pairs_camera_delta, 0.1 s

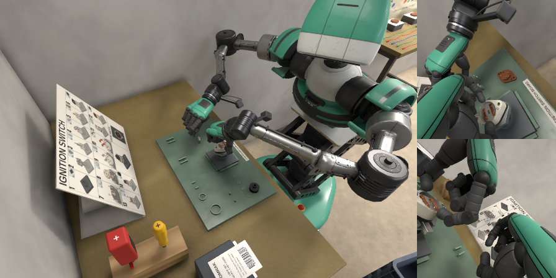R -61 -15 896, -45 84 31, -30 18 -94, 3, tips 18 34 107, 18 60 108, 7 44 74, -10 40 66, -21 39 59. L 46 24 867, -4 69 73, 51 64 -57, 21, tips 16 -21 107, 17 -70 108, 7 -44 63, -10 -42 56, -22 -42 51. Base. Camera 745, 0 -67 -74

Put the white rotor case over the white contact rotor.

R: position x=+0 y=+0 z=+0 grip=-1 thumb thumb_x=+0 thumb_y=+0 thumb_z=+0 middle middle_x=+0 middle_y=-1 middle_z=+0 ring ring_x=+0 ring_y=+0 ring_z=+0 little little_x=+0 little_y=+0 little_z=+0 | L: position x=+0 y=+0 z=+0 grip=+1 thumb thumb_x=+0 thumb_y=+1 thumb_z=+0 index index_x=+0 index_y=-1 index_z=+0 middle middle_x=+0 middle_y=+0 middle_z=+0 ring ring_x=+0 ring_y=+0 ring_z=+0 little little_x=+0 little_y=+0 little_z=+0
